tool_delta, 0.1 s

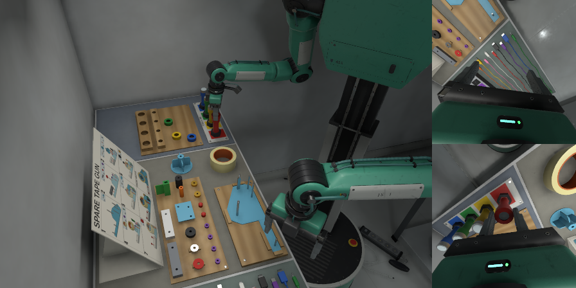R 7 816 1131, 0 100 1, -10 1 -99, 41. L 186 676 423, 0 100 0, 82 0 -57, 110. Base. Camera 929, 1 66 75, 100 -1 0

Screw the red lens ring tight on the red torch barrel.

R500500500500500499490 L500500500500500500500 B500500500
